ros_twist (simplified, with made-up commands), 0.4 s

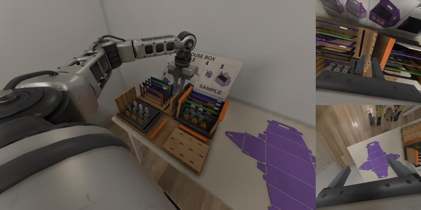R 342 -316 426, 0 0 -100, 0 100 0, 110. L 498 284 163, -1 0 -100, 12 -99 0, 20. Base. Head 43 45. Camera 100 55 483, 52 48 -71, 68 -73 0

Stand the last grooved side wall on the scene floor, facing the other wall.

right_twist: {linear: {x: 0.000, y: 0.000, z: 0.000}, angular: {x: 0.00, y: 0.00, z: 0.00}}
right_gripper: {position: 0.110}
left_twist: {linear: {x: 0.006, y: -0.008, z: -0.012}, angular: {x: 0.00, y: 0.00, z: 0.00}}
left_gripper: {position: 0.020}
cmd_vel: {linear: {x: 0.000, y: 0.000}, angular: {z: 0.000}}
head: {pan: 0.00, tilt: 0.00}
